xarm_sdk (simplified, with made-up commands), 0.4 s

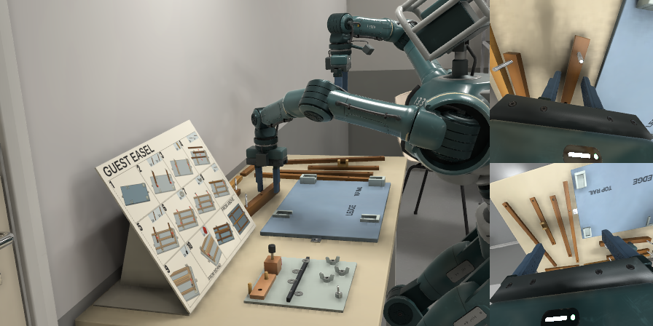R 351 -225 1055, 0 0 -100, 0 100 0, 110. L 544 -40 811, 0 0 -100, -99 11 0, 39. Base. Camera 111 1533 1323, 29 -92 -26, -96 -29 -6
right.set_servo_cartesian([350.8, -224.9, 1054.6, 180.0, 0.0, 180.0])
right.set_gripper_position(850)
left.set_servo_cartesian([543.6, -39.6, 811.2, 180.0, 0.1, -96.6])
left.set_gripper_position(303)
base.move(0.0, 0.0, 0.0)

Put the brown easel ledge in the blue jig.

right.set_servo_cartesian([350.6, -224.8, 1054.6, 180.0, 0.0, 180.0])
left.set_servo_cartesian([543.6, -39.7, 807.6, 180.1, 0.1, -96.6])
base.move(-0.2, 0.2, 0.0)
